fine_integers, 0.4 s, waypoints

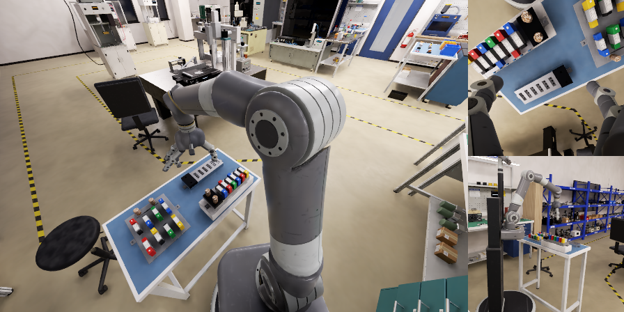R 507 246 299, 0 0 -100, -8 100 0, 133, tips 0 -80 176, 30 125 157, 0 76 178, -30 125 157. Base. Camera 20 145 810, 69 -10 -72, -14 -99 0
50722,24587,29950,-1313,31385,-11,13282,0,-7991,17608,3034,12466,15675,0,7621,17820,-3034,12467,15675,0,0,0

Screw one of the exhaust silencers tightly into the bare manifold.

42781,31249,27822,-3978,31179,-38,11180,0,-6878,17609,3034,12477,15664,0,6451,17822,-3034,12477,15664,3,0,2
